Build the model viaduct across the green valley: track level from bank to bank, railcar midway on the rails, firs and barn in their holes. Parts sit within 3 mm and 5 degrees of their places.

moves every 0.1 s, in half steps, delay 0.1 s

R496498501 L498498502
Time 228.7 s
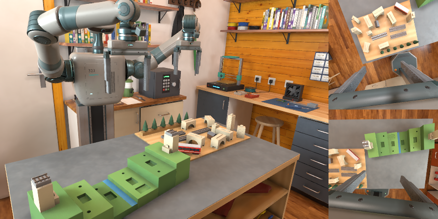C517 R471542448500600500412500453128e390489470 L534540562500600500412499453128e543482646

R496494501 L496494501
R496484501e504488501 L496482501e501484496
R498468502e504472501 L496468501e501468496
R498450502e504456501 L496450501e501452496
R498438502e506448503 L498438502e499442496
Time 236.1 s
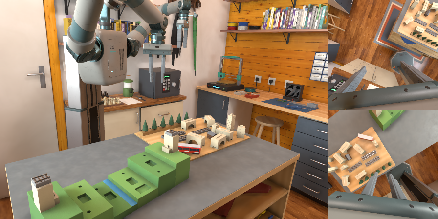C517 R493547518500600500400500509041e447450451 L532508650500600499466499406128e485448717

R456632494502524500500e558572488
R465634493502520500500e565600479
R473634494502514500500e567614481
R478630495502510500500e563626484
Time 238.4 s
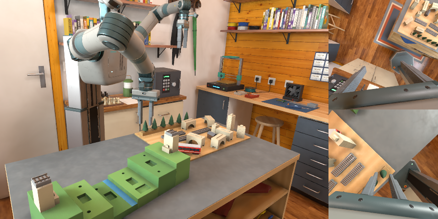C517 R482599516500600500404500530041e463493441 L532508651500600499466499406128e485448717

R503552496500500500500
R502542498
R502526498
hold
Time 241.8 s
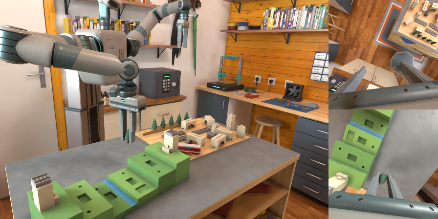C517 R471588443500600501414500551028e392505421 L532508650500600499466499406128e485448717

R480504354498514500500
R480504354498514502500e473504506
R480504354498514502500e483498504
R481504356498512502500
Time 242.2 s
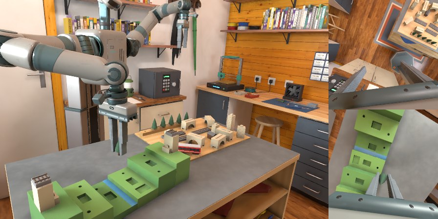C517 R467588419501600501418500557028e384508422 L532508650500600499466499406128e485448717

R482504354498512500500
R482504354498512500500
R480504354498514500500
R481504356498514502500
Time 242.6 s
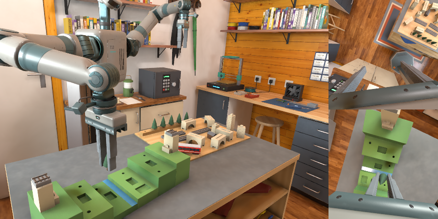C517 R463588395501600502423500563028e385507422 L532508650500600499466499406128e485448717

R482504362498512502500e539490497
R485504373498512502500e545484498
R489510391496510501500
R492522412496508499500
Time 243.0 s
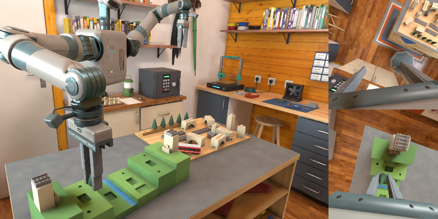C517 R459589373500600502428499569028e393506421 L532508650500600499466499406128e485448717

R494534439
R499540464
R503532480
hold
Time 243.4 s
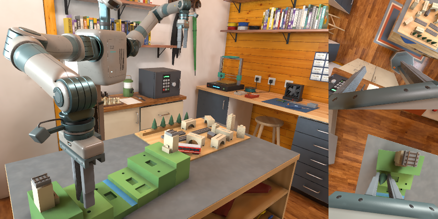C517 R458593364501600500429500571028e400506420 L532508650500600499466499406128e485448717

R503510494
R503506496
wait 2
R503506496502500498500
R505506497503500494500
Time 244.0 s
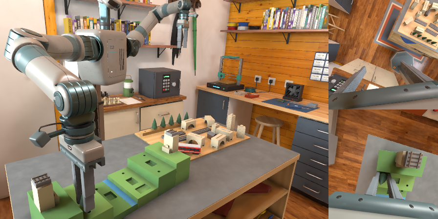C517 R458594363501600500429501571028e401507420 L532508650500600499466499406128e485448717

R506506497504502488500
R508508497502502486500
R506510497502500486500
R506512497
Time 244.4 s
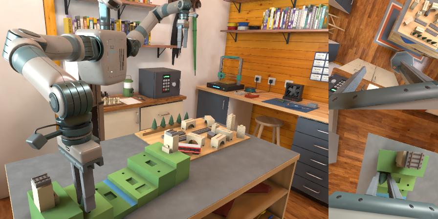C517 R459595364506600501430503571028e399508420 L532508650500600499466499406128e485448717

R505514497
R505514497
R503516496
R503516496
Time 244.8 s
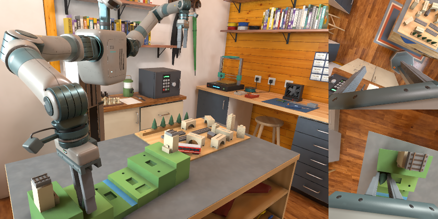C517 R459596364510600502430506571028e398508420 L532508650500600499466499406128e485448717

R501518496
R501522496
R503506494
hold
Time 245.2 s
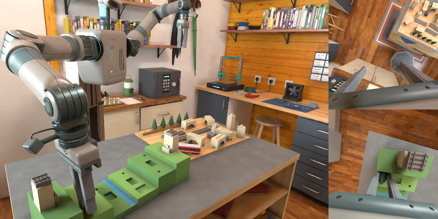C517 R459596364510599501430506571028e398509420 L532508651500600499466499406128e485448717

hold
hold
hold
hold
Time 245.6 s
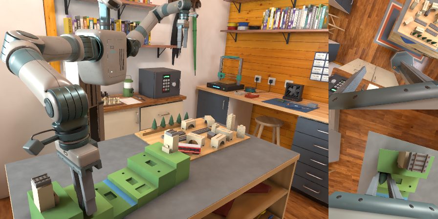C517 R459597363509600502430506571028e398509420 L532508650500600499466499406128e485448717

R500504498
R500502498
hold
R501502496496500499500
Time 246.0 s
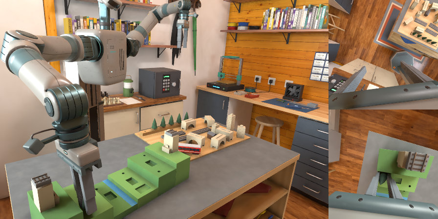C517 R459597364510600501430506571028e398509420 L532508650500600499466499406128e485448717

R501502496492500501500
R501504494488500500500
R501504494486500500500
R501504494486500498500
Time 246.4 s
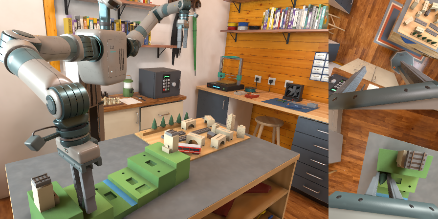C517 R459596364509600499430508571028e395508420 L532508650500600499466499406128e485448717

R503504494486500498500
R503508496
R503514496
R501518496
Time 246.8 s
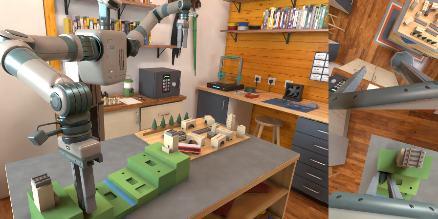C517 R459596363510599490430514570028e390508421 L532508650500600499466499406128e485448717

R501518496
R501518496
R501516496
hold
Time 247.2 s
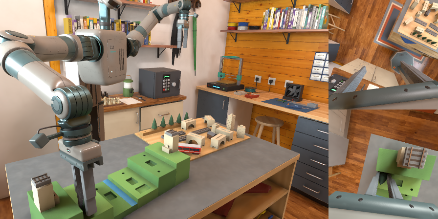C517 R459598364510599489430515570028e391509421 L532508650500600499466499406128e485448717

hold
hold
R503510496500500500513
R503506496
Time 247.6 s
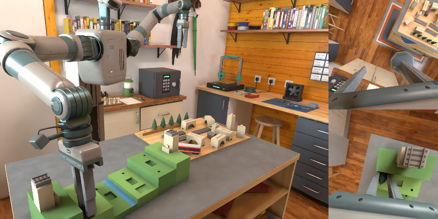C517 R459599364510599489430515570028e391509421 L532508651500600499466499406128e485448717

R498506498
hold
R498502498
R498492498
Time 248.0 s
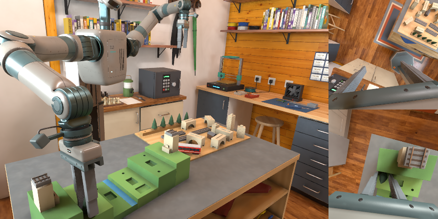C517 R460598363511599489430515569040e391509421 L532508650500600499466499406128e485448717

R500474498
R503444505
R506420515
R512410534502500502500
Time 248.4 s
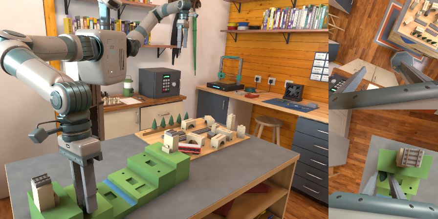C517 R459594364511599489430515569041e389508421 L532508650500600499466499406128e485448717

R515416554
R518442575504502503500
R522468592504502503500
R524488608
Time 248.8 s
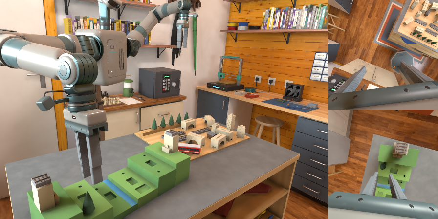C517 R461581370510599489430515570041e384507422 L532508650500600499466499406128e485448717

R528498623504500503500
R529502631506500503500
R530506635
R530506635505502505500e504494501
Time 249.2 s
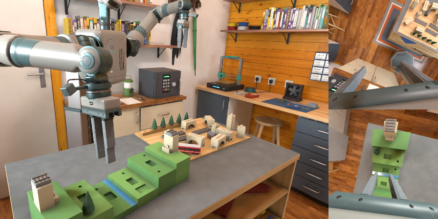C517 R465577392509599490430513570041e380508423 L532508650500600499466499406128e485448717

R530506635e514488500
R530506635506500503500e525484497
R530506635506500503500e533484494
R530506637508500503500e545480494
